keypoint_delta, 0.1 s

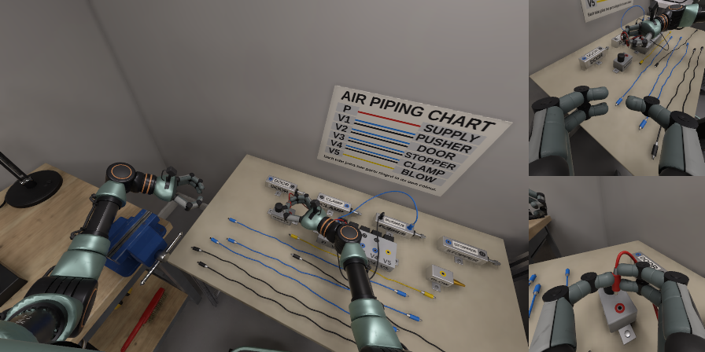R 84 664 463, -66 21 72, 74 0 68, 3, tips 0 -11 128, 12 8 130, -12 10 130. L -199 599 446, 85 51 15, 17 0 -99, 21, tips 0 20 130, 12 -18 131, -12 -18 130. Base. Camera 769, 0 75 66, 100 0 0

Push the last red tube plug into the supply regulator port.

R500514499504500505498500499t500516490i500488492m500485491 L500499501501500495499500503t500500500i500500500m500500501 B500500500
